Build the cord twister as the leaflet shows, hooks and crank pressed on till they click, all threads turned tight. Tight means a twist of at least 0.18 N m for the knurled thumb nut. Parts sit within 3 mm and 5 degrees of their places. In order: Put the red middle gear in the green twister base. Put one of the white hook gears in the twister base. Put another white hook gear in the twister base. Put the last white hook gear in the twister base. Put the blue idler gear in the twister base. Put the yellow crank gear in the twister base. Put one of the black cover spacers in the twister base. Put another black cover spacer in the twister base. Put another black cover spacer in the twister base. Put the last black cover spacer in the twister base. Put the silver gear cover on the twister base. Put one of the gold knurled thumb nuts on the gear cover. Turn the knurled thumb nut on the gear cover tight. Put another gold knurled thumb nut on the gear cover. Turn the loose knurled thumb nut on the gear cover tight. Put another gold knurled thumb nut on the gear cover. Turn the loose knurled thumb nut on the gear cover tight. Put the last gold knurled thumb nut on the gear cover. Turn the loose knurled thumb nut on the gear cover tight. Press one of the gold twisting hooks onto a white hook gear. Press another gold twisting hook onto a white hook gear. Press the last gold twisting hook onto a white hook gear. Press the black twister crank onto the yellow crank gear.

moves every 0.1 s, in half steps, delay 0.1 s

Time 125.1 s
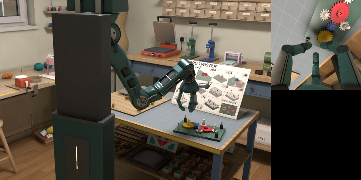C518 R562641627501600499453500412027t500479652i519511652m481511652e500620595

R438502586502474501500
R438500586502474499500
R438500586500474500500
R438500586501474502500
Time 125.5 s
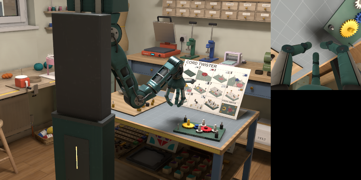C518 R548641646501600500472500404027t500479652i519511652m481511652e495621602

R438500586502474501500
R438500586502474501500
R438500584500474500500
R438500584500476500500
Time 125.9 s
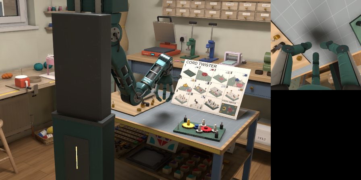C518 R534641665500600500492500400027t500479652i519511652m481511652e492619610

R438498586502478501500
R436500586502478501500
R438500586500478500500
R438500586500478500500
